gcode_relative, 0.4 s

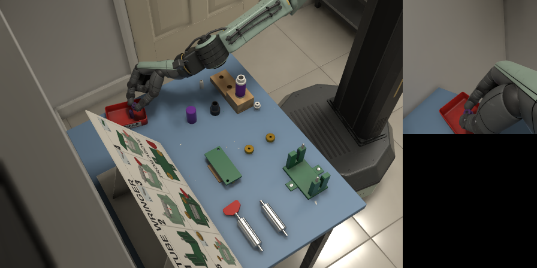R 826 78 63, 67 32 -67, 43 -90 0, 1, tips 20 42 148, 21 70 150, 8 54 76, -14 52 67. Base. Camera 900 868 1036, -17 -53 -83, -93 37 -4

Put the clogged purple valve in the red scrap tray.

G91 G1 X2.5 Y0.2 Z-20.2 A0.2 B-0.1 C0.3 S0.0
